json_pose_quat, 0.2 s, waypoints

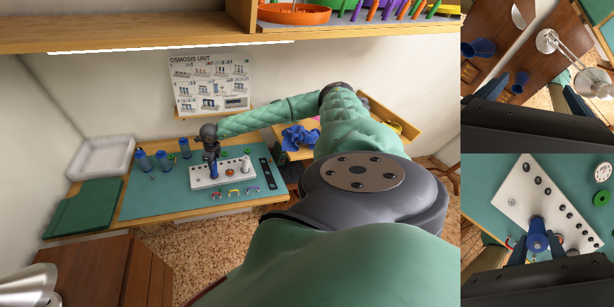R 601 -382 146, 0 -1 -100, 46 -89 0, 39. L 471 496 513, 0 0 -100, 0 -100 0, 110. Base. Head -43 46. Camera 118 -53 836, 50 -47 -72, -68 -73 0
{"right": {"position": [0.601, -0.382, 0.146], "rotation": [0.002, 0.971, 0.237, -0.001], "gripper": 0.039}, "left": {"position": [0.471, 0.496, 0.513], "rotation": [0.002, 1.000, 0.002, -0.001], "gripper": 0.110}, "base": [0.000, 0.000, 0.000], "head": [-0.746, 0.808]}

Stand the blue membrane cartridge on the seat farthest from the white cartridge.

{"right": {"position": [0.600, -0.382, 0.132], "rotation": [0.001, 0.994, 0.107, 0.001], "gripper": 0.032}, "left": {"position": [0.470, 0.495, 0.514], "rotation": [0.001, 1.000, 0.001, -0.001]}, "head": [-0.730, 0.802]}
